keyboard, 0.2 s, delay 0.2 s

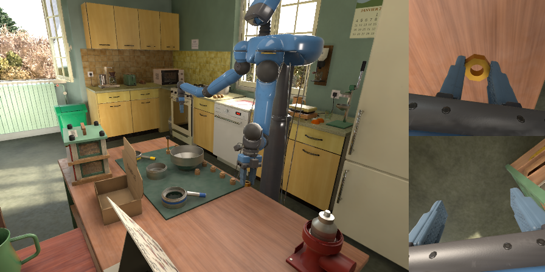R -197 500 2090, 0 100 0, 15 0 -99, 94. L 195 529 900, -5 99 -14, 93 10 35, 34. Base. Camera 1453, 1 34 94, 100 -2 0

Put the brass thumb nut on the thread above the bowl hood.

L> d9 r6 s16 q8 j1 x34
